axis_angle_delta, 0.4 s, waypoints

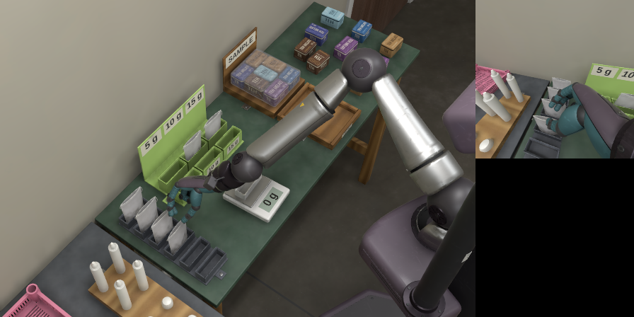R 456 489 145, -23 54 -81, 92 40 0, 21, tips 15 29 125, 24 65 126, 7 65 125, -10 40 66, -22 39 59. Base. Camera -320 757 1497, 51 -29 -81, -49 -87 0

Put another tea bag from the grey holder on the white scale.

position: -0.5 0.9 -4.6; rotation: -0.23 -0.20 0.95 1.3; thumb: 0.0 -0.1 0.0; index: 0.1 0.0 0.0; middle: 0.0 0.0 0.0; ring: 0.0 0.0 0.0; little: 0.0 0.0 0.0
base: 0.0 0.0 0.0
